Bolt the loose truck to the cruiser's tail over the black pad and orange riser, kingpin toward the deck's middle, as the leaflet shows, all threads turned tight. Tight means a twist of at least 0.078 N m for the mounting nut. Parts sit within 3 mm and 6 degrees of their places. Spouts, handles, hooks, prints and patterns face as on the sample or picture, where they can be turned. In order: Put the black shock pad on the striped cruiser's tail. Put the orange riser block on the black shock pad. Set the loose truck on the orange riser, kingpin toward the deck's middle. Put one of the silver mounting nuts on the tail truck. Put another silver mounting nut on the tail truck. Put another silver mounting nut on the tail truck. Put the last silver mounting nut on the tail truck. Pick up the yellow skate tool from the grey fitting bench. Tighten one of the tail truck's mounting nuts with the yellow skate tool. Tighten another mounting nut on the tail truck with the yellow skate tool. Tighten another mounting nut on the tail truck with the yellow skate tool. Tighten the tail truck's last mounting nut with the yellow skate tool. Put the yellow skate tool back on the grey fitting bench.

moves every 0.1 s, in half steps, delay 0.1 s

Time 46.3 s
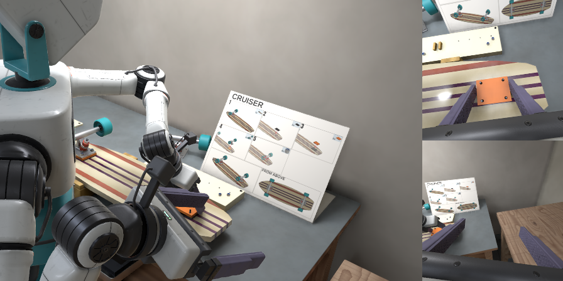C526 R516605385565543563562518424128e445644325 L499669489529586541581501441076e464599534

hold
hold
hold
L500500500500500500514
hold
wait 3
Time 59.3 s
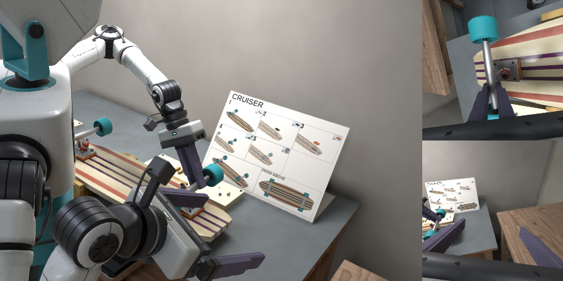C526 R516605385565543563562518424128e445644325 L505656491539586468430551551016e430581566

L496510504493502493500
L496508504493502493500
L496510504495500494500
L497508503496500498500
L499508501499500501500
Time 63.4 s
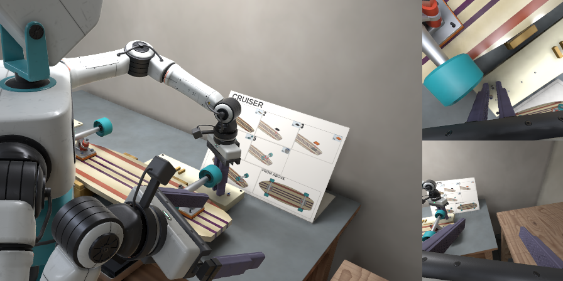C526 R516605385565543563562518424128e445644325 L520677520500600501458499591017e455586548

L500512500
hold
hold
L500500500500500500491
hold
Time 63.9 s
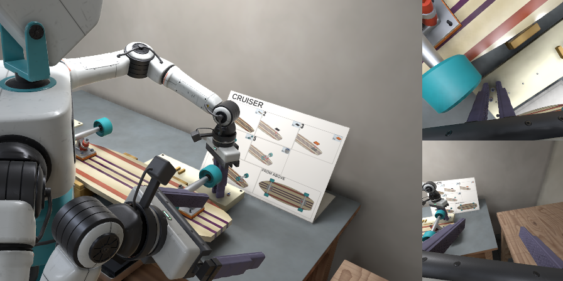C526 R516605385565543563562518424128e445644325 L520679520500600500458500591017e454588548

hold
hold
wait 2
L500490500
L500480500
L501470499
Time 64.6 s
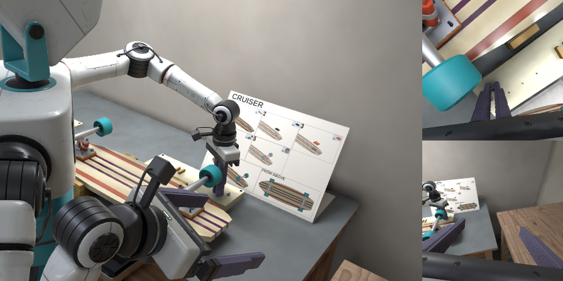C526 R516605385565543563562518424128e445644325 L520678520500600500458500591009e454587548

L501460499
L500440500500502500500
L500420500e490454501
L499404499500506500500
L496400496501510499500
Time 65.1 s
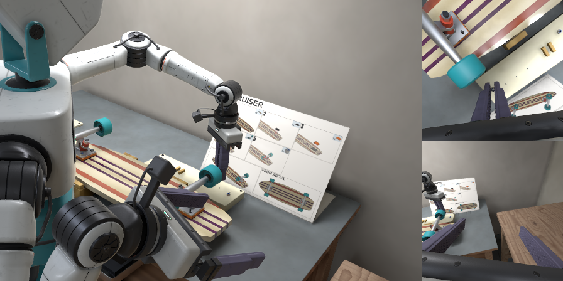C526 R516605385565543563562518424128e445644325 L520662520501600500459500591009e452580549

L480410483501512499500
L459428466500514497500
L441464448500514497500
L426496438501512499500
L422512433500512500500e482486510
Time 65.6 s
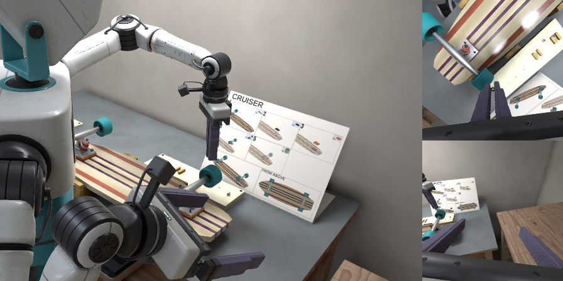C526 R516605385565543563562518424128e445644325 L510644511504600501471500596009e446569552

L422516433500512500500e487486506
L422516433499512499500e491490502
L423518432499510499500e499492496
L429522435500510500500e509494489
L438532443500510500500e516500485
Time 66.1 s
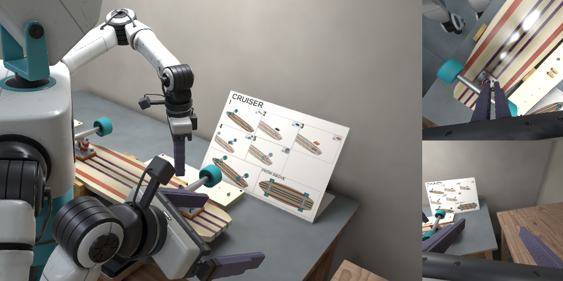C526 R516605385565543563562518424128e445644325 L489648493506600501481500598009e443566553

L468550464e522512486
L498562486499502501500
L516552499499502501500
L518536502
L518522502
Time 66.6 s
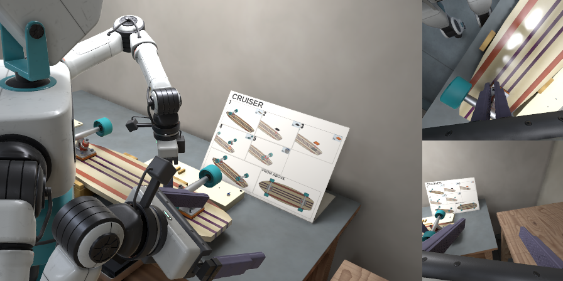C526 R516605385565543563562518424128e445644325 L485661487506600501485500599009e448569550

L515514502
L510508502
hold
hold
hold
L500504500
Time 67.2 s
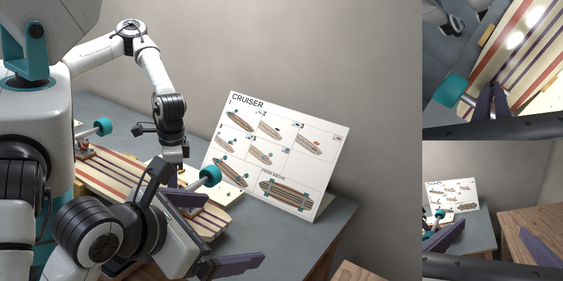C526 R516605385565543563562518424128e445644325 L487664487506600501485500599009e450572549

L500508500
L500510500
L500508500
hold
hold
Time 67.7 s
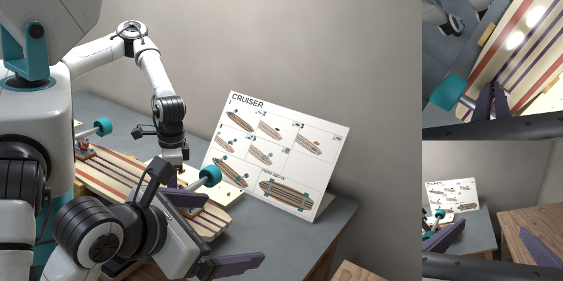C526 R516605385565543563562518424128e445644325 L487666487506600501485500599009e450573549

L500502500500500500505
hold
hold
hold
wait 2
L500496500500498500503
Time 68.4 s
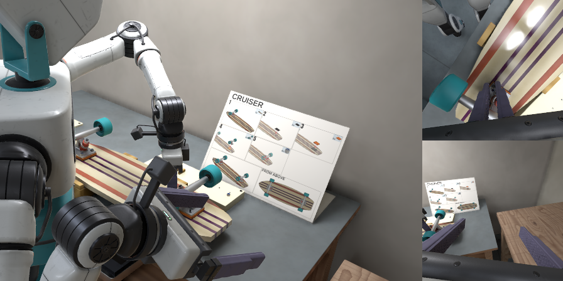C526 R516605385565543563562518424128e445644325 L487666487506600501485500599014e450573549

L496488501
L487478506499496499500
L474478525499486499500
L465482545500474500500
L458484558500466503500
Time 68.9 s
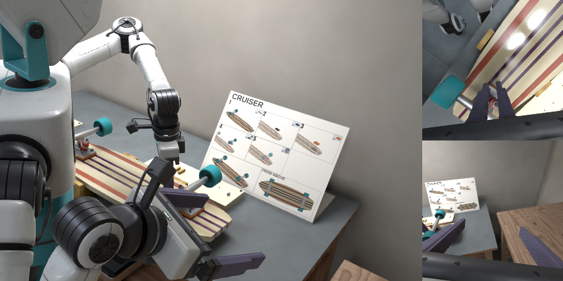C526 R516605385565543563562518424128e445644325 L484662491507600501477501597017e447571552

L457484563500462503500e435490544
L458484564499462501500e426496547
L461488564499462501500e427502541
L468494566498462504500
L473500566498462504500
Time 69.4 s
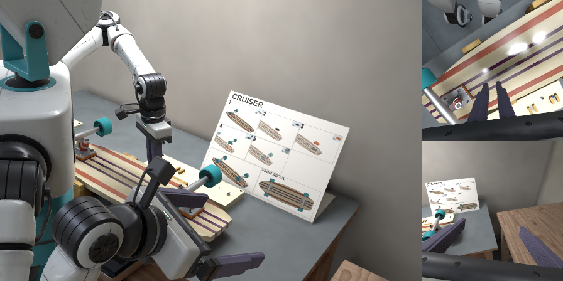C526 R516605385565543563562518424128e445644325 L472658508505600501445502583017e428570565

L482506567500462503500
L489512569501464501500
L497516569499464501500
L503522570499462501500
L511528570500462503500e475514508
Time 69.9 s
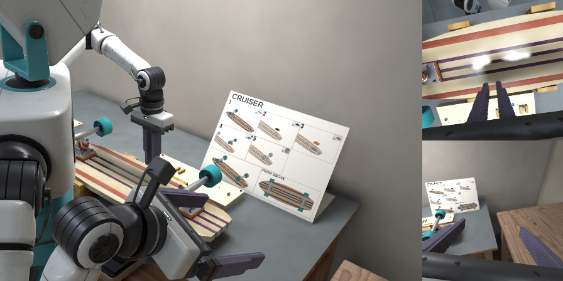C526 R516605385565543563562518424128e445644325 L469661527503600500419502559017e411577572

L516532569500462503500
L517532570500462500500e484526506
L514532570500464500500e483532507
L514530567500466500500e490520504
L515530559500468500500
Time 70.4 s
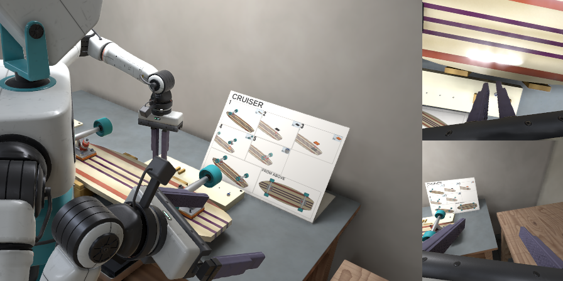C526 R516605385565543563562518424128e445644325 L473669546501600500404501527017e406583574

L512528538500480500500
L503526516500492500500
L501518504
hold
hold
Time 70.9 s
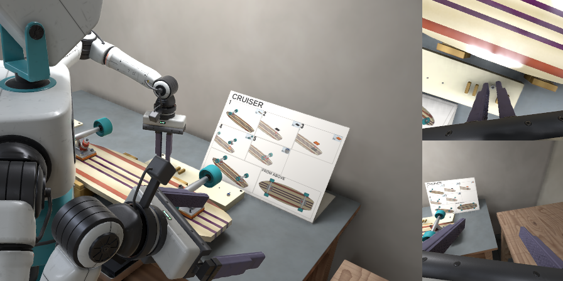C526 R516605385565543563562518424128e445644325 L475676553501600500401501514017e406585574

hold
L499506499501502501500
L499514499501504501500
L500518500
L500516500
L500510500
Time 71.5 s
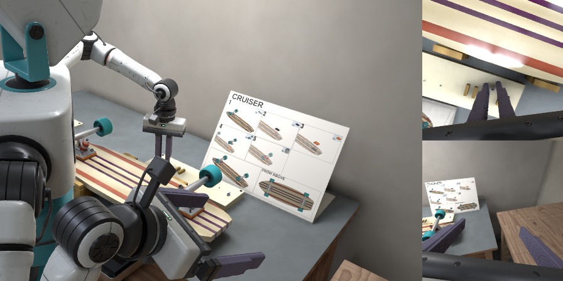C526 R516605385565543563562518424128e445644325 L475678552500600500401500516017e407586574

L500504500
hold
L500500500500500500491
hold
hold
hold
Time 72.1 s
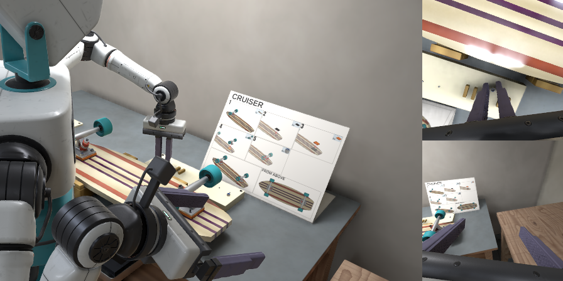C526 R516605385565543563562518424128e445644325 L475679552500600500401500516012e408586574

hold
hold
L500490500
L501480499
L503472489500496500500
L508466476500492500500
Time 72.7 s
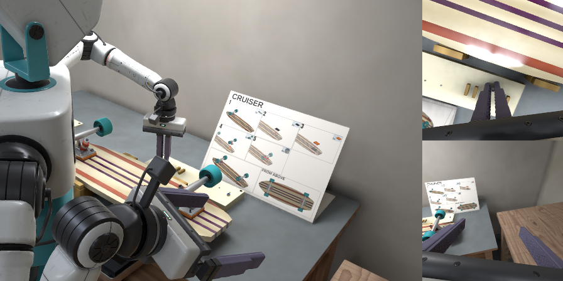C526 R516605385565543563562518424128e445644325 L475677552500600500401500516009e407586574

L517454458500486500500
L525446441500480500500
L528436429500478500500e549462483
L527434425500476500500
L529432421500474500500
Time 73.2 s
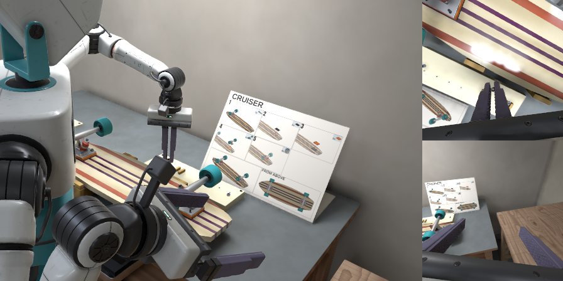C526 R516605385565543563562518424128e445644325 L481662538500600501400500500009e414580572

L529434421500474500500
L532440418500474500500
L532448413499472501500e563458457
L534462408499472501500e568460447
L537474406500472500500e570468443
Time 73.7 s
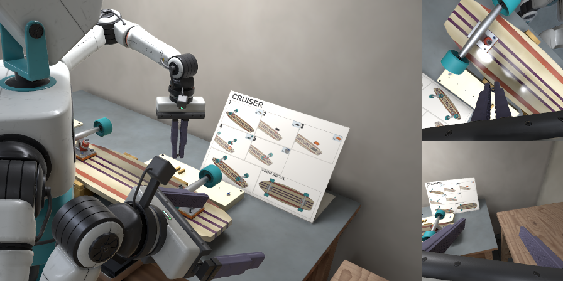C526 R516605385565543563562518424128e445644325 L489646515499600501403500474009e430569563

L538490402500472500500e572478436
L537504400499472499500
L537514400499474499500
L538520404499474499500
L535528407500474500500
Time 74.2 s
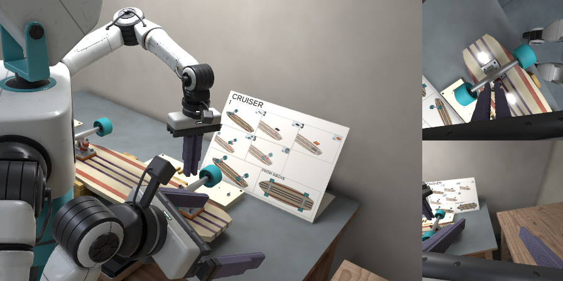C526 R516605385565543563562518424128e445644325 L499646488499600502413500451009e450563545

L529538418500478500500
L514554453500486497500
L500564492e513520491
L491554511499498499500
L488536516
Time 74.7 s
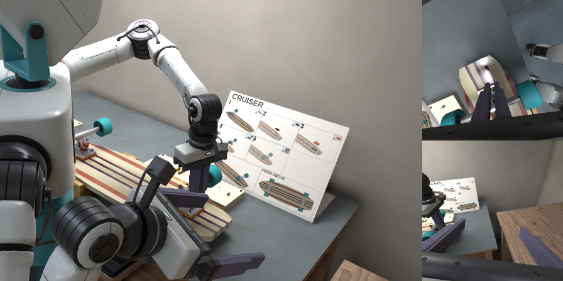C526 R516605385565543563562518424128e445644325 L503659475499600502421500439009e461568531

L489524515
L491516511
L494508508
L498502504
hold
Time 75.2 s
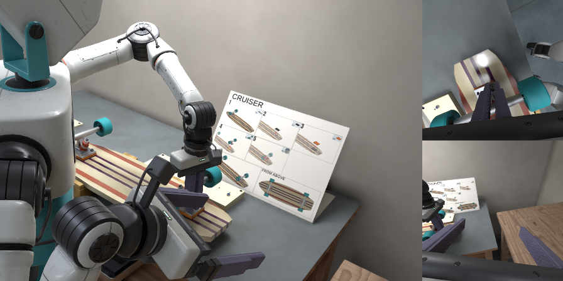C526 R516605385565543563562518424128e445644325 L501664478499600502421500438009e460570534

hold
L500502500
L501506501500502500500
L501510501
L500508500
hold
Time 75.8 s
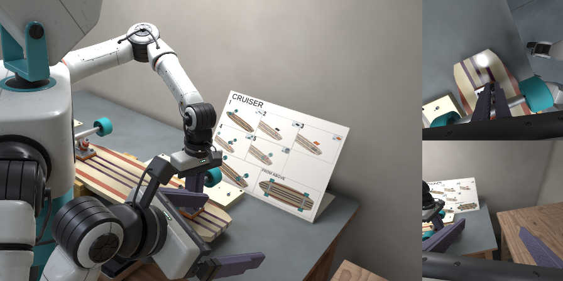C526 R516605385565543563562518424128e445644325 L501665478499600502421500439009e461571534

hold
L500502500499500501505
hold
hold
hold
L501496499499500499503
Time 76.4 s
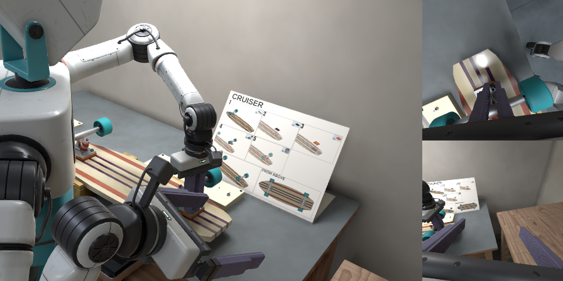C526 R516605385565543563562518424128e445644325 L501665478499600501421500439014e461571534

L504484496
L510464502500508500500
L512442513500518500500
L517424525500528500500
L518418532500534500500
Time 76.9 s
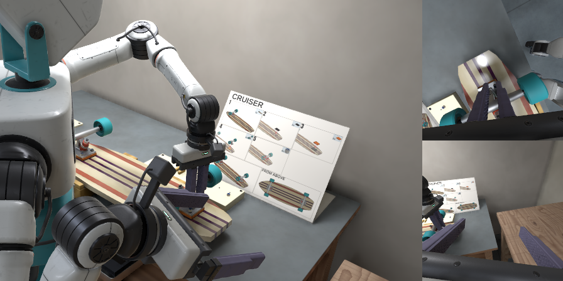C526 R516605385565543563562518424128e445644325 L503658479499600501417500444017e459569535

L523424538500536500500
L528436547500536500500
L535452557500536500500
L540472566500536500500e491500514
L544490573500536500500
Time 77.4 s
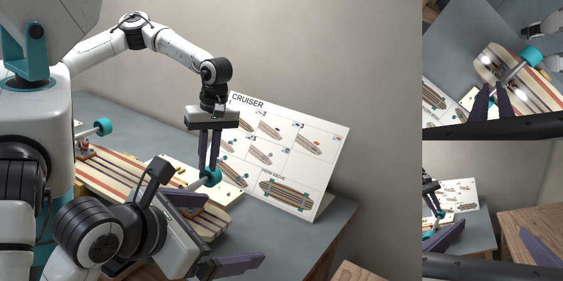C526 R516605385565543563562518424128e445644325 L510639491500600500403500475017e454565540

L545504575500536500500
L541522570501538499500
L536538562501538499500
L531554550501536499500
L526570538500536500500
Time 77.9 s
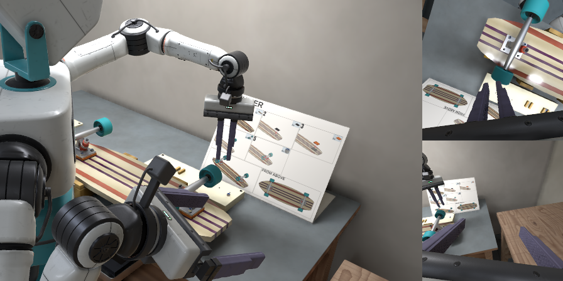C526 R516605385565543563562518424128e445644325 L521642510500600500400500509017e454571544

L519582531500536500500
L514590525501536499500
L513590521500536497500
L512584519499534499500
L510568515500524500500
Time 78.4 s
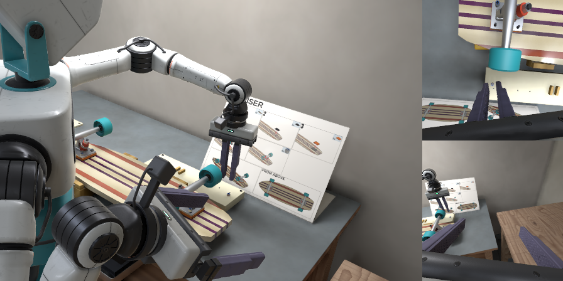C526 R516605385565543563562518424128e445644325 L526664518500600500409500542017e457584545

L507548507
L503526503501504499500
L500510500
hold
hold
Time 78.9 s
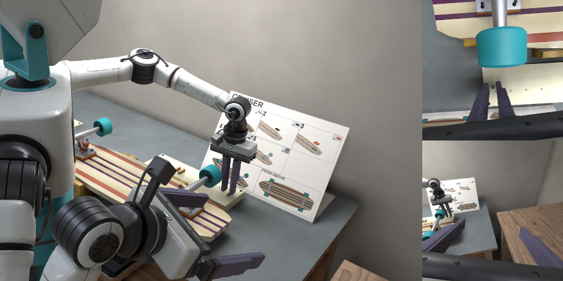C526 R516605385565543563562518424128e445644325 L527676520500600500415500552017e458590543

hold
L500506500500498500500
L500514500500496500500
L500518500
L500516500
L500510500
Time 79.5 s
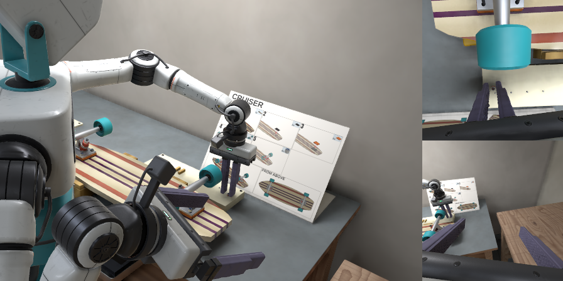C526 R516605385565543563562518424128e445644325 L527678520500600500414500551017e459592543

hold
hold
L500500500500500500492
hold
hold
L500500500500500500497
